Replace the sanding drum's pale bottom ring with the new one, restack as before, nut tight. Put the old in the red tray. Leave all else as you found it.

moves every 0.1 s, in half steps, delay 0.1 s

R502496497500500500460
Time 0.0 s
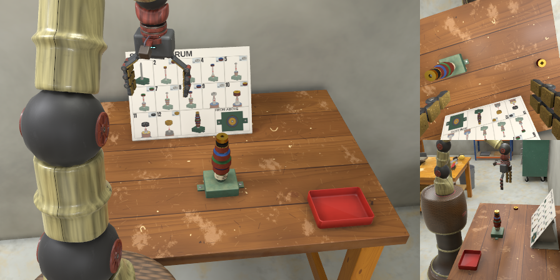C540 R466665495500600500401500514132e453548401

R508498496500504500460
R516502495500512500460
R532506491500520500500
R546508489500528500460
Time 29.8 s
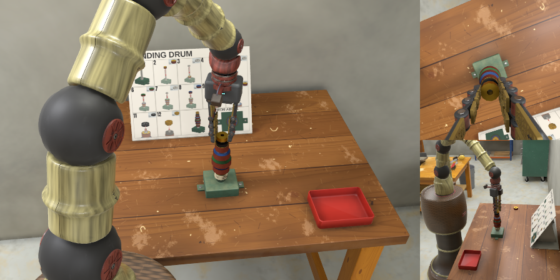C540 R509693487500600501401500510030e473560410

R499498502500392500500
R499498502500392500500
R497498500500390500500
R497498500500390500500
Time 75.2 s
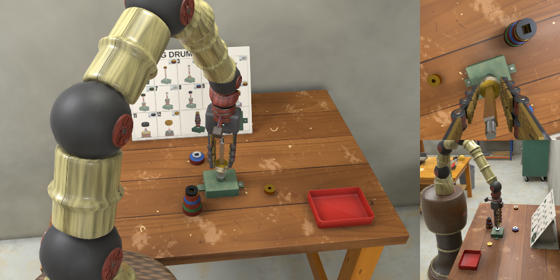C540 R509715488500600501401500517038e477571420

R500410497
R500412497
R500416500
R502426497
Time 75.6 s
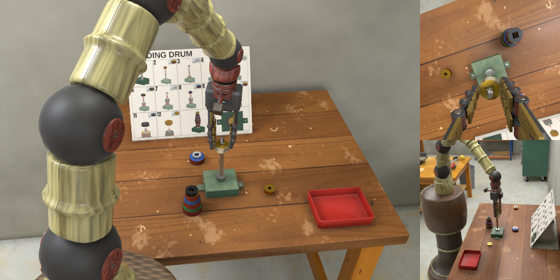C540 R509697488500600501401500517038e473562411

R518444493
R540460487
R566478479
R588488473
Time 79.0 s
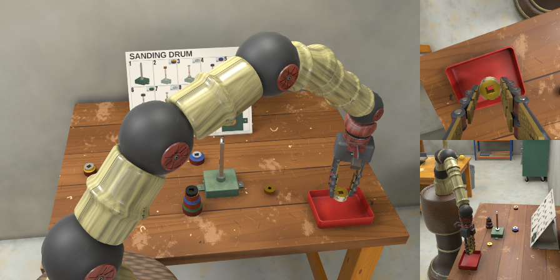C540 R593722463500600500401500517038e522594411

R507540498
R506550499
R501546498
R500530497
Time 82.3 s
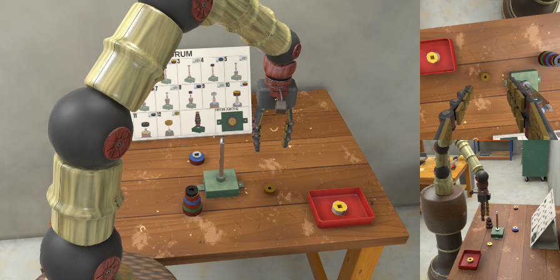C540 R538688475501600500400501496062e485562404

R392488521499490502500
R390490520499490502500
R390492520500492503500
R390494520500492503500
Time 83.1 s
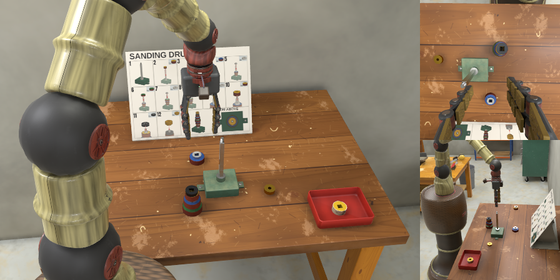C540 R491685485501600500401501483062e464555403

R393504520500492503500
R393506520499492502500
R393508520499492502500
R393512520500492503500
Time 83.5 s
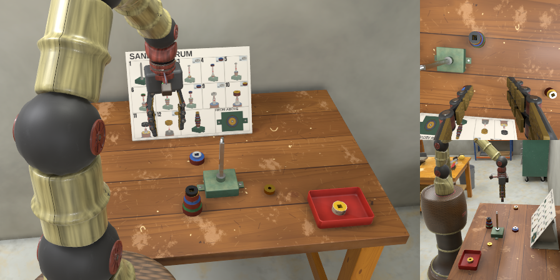C540 R468687490501600500403501477062e456555405

R394516521500492503500
R394518521502490501500
R397522520502490501500
R398528519500492503500
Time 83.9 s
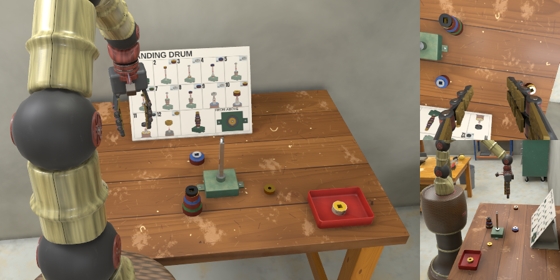C540 R444691495501600500404501471062e447558410

R400536520500492503500
R404542521502492504500
R408552519500492503500
R415560516502492501500
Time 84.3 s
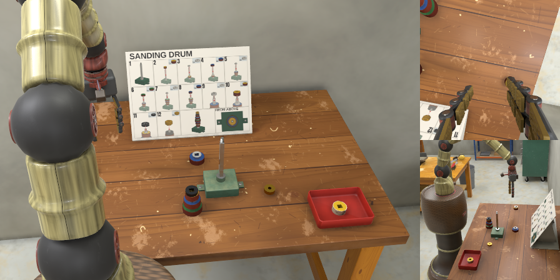C540 R423700500501600500406500465062e438563417

R426572515502492501500
R439582512502492504500
R457588508502492504500
R475584504502492501500
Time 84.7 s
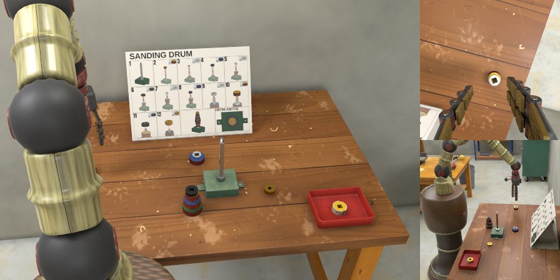C540 R407716503501600499408500460062e428573427

R489564502502494501500
R497538500
R501516498
hold
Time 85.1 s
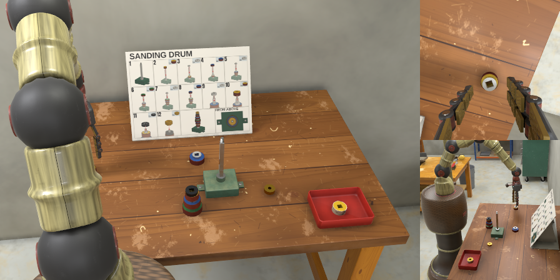C540 R405729503500600500410500457062e425582433

hold
hold
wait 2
R504496498
R505496496
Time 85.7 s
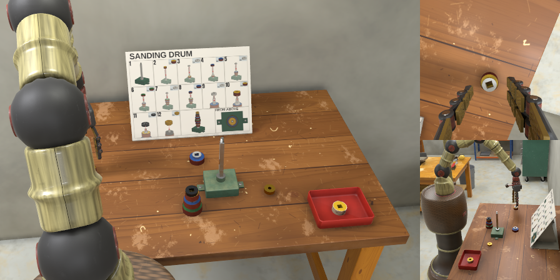C540 R405729503500600500410500457062e425582434

hold
hold
hold
R502506497
R502516497
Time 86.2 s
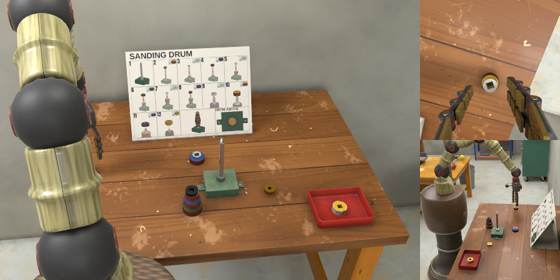C540 R405729503500600500410500457062e425582434

R502526497
R501532498
R502528497
R501518498
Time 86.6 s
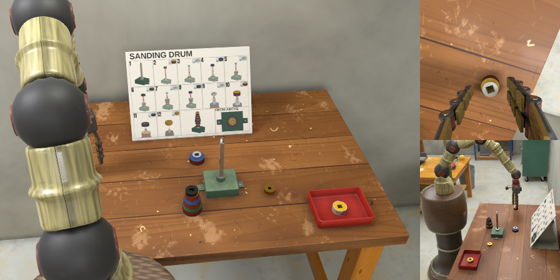C540 R405735503500600500410500457062e424586436

R501506498
hold
hold
R501496498500498500470
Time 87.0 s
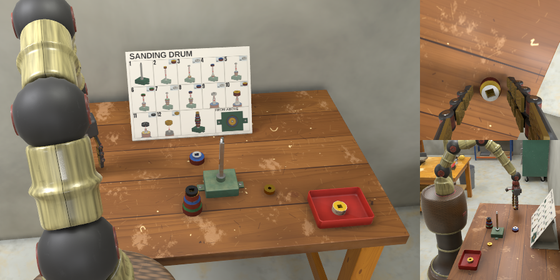C540 R405738503500600500410500457062e424588437

hold
hold
R502496497
hold
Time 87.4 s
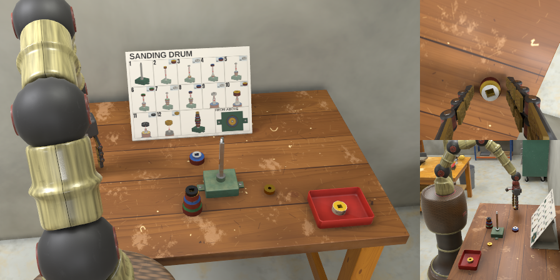C540 R405738503500600500410500456056e424588437

hold
hold
hold
hold
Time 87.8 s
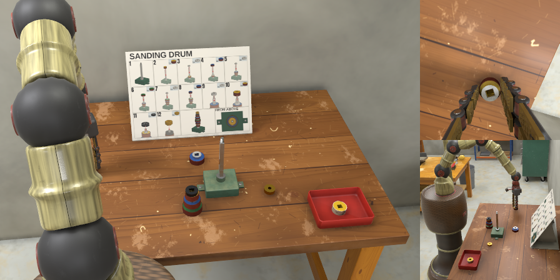C540 R406738503500600500410500456038e424588437

R501496498500500500490
hold
hold
hold
hold
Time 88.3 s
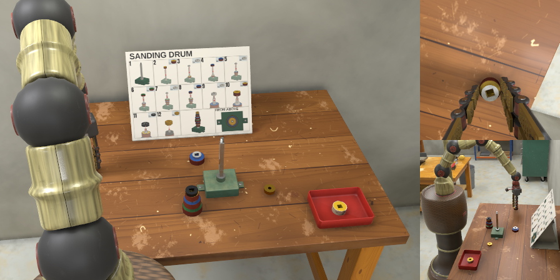C540 R406738503500600500410500456038e424588437

hold
hold
R502484497502502501500
R502466497502506501500
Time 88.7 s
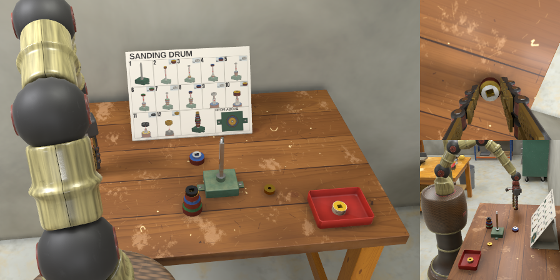C540 R406738503500600500410500456038e424588437

R505436496500508500500
R512412497500510500500
R524398495500514500500
R536396492498516499500
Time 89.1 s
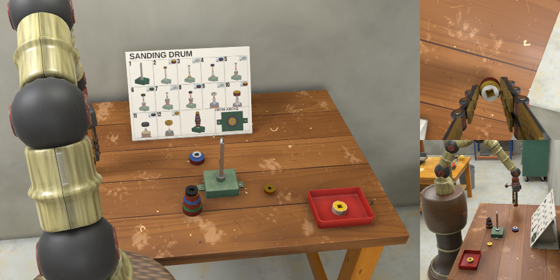C540 R407726503500600501408500461038e426580432

R552402491497514500500
R564408491497514500500
R577418488498516499500
R586428485498516499500
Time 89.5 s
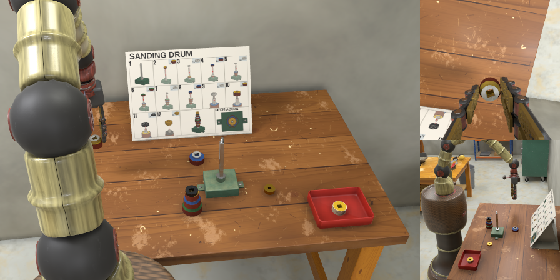C540 R417706501499600500404499471038e434568422

R595440484498514499500
R599448484498514499500
R604456485500514497500
R606462485500514497500
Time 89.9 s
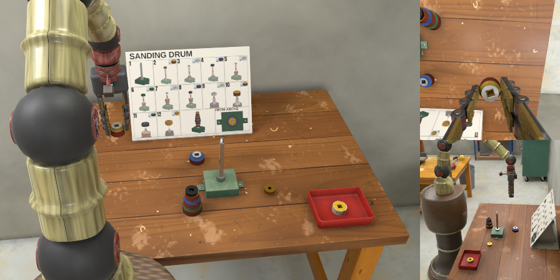C540 R436693498499600500402499482038e443560413

R609470482498516499500
R610476480500516500500
R610480483501514498500
R610482483500514497500
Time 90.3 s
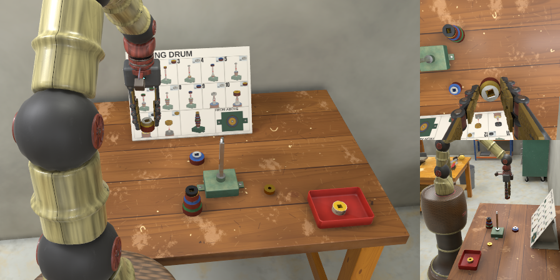C540 R459686495499600500400499493038e452556408

R612486481500516497500
R612490481498516499500
R612494481498514499500
R612496484500514497500
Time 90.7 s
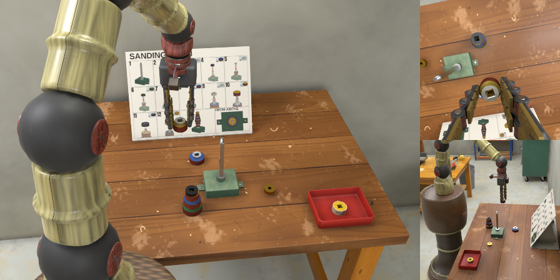C540 R482684492499600500400499505038e460556406

R605502484500514497500
R592506484500512497500
R563512490501510498500
R533516492501506498500
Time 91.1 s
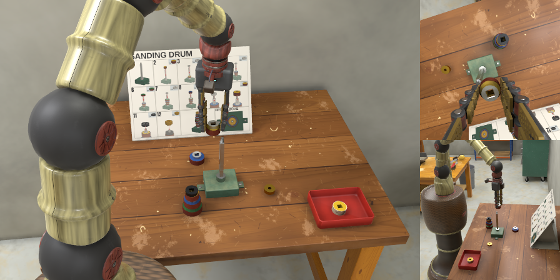C540 R505684488499600500401499515038e469558407

R511510496
Re505502516
hold
hold
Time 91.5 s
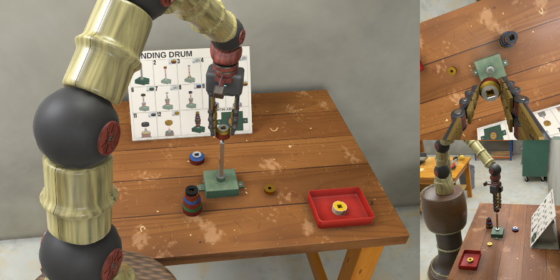C540 R509687488500600500401500517038e472559408

hold
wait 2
R497496498
hold
hold
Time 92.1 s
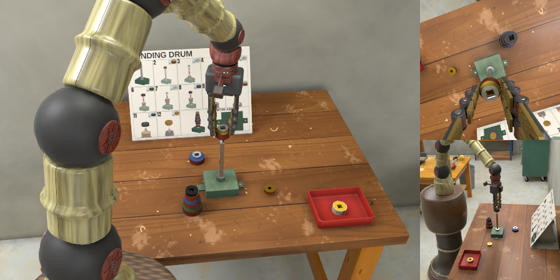C540 R509687488500600500401500517038e472559408

hold
R500506497
R498514496
R498520496
R498520499
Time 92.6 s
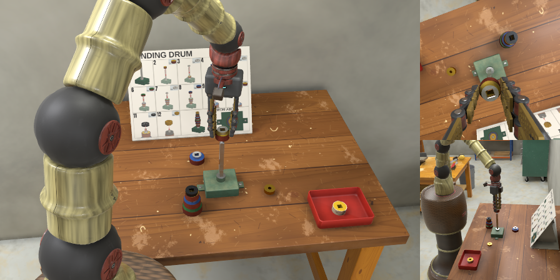C540 R509689488500600500401500517038e472559408

R498522499
R500526497
R500530497
R498534499
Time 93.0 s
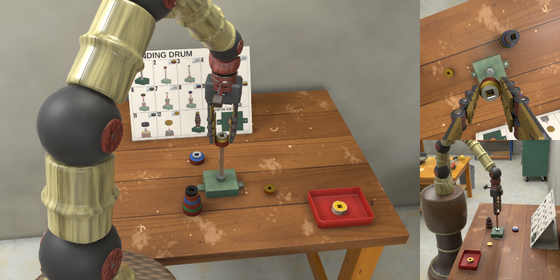C540 R509694488500600500401500517038e473561411

R498540499
R500548497
R500562497
R498574499
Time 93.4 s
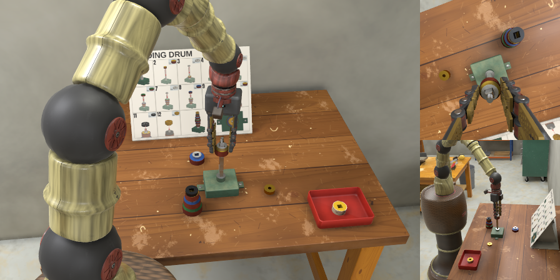C540 R509704488500600500401500517038e475566415

R498572499
R498562499
R500542497
R500526497
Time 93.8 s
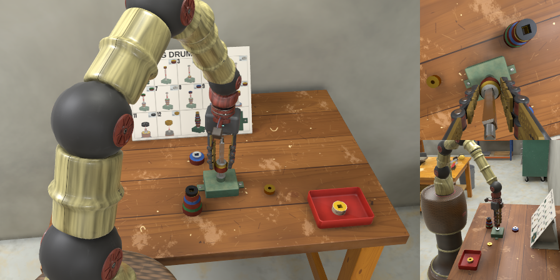C540 R509720488500600500401500517038e478573422

R498518499
R498514499
R498506499
hold
